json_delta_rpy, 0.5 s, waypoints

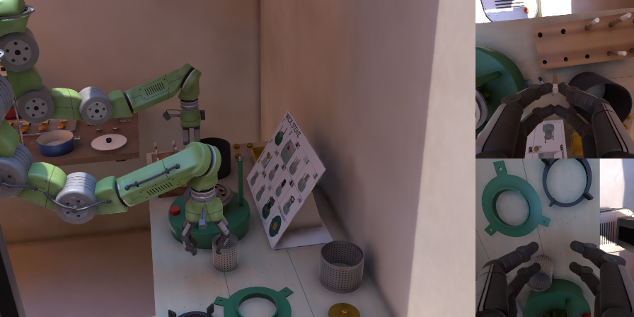R 542 -223 158, 0 -1 -100, -99 13 0, 46, tips 18 -31 147, 18 31 147, -18 31 146, -18 -31 146. L 556 321 165, 0 1 -100, 10 99 1, 5, tips 18 11 146, 18 -10 146, -18 -6 144, -18 6 144. Base. Camera 458 -1354 1034, 13 87 -48, 99 -16 -2

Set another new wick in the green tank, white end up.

{"right": {"position": {"x": 0.1, "y": -0.4, "z": -0.1}, "thumb": {"thumb_x": 0.0, "thumb_y": 0.2, "thumb_z": 0.0}, "index": {"index_x": 0.0, "index_y": -0.3, "index_z": 0.5}, "middle": {"middle_x": 0.0, "middle_y": 0.3, "middle_z": 0.1}, "ring": {"ring_x": 0.0, "ring_y": 0.2, "ring_z": 0.1}}, "left": {"position": {"x": 65.5, "y": -189.5, "z": 56.6}, "rotation": {"roll": -0.3, "pitch": -0.1, "yaw": -8.9}, "grip": 0.00, "thumb": {"thumb_x": 0.0, "thumb_y": -8.6, "thumb_z": -3.7}, "index": {"index_x": 0.0, "index_y": 13.4, "index_z": -5.7}, "middle": {"middle_x": 0.0, "middle_y": 7.8, "middle_z": -3.4}, "ring": {"ring_x": 0.0, "ring_y": -7.6, "ring_z": -3.2}}, "base": {"forward": 0.0, "left": 0.1, "turn_left": 0.0}}
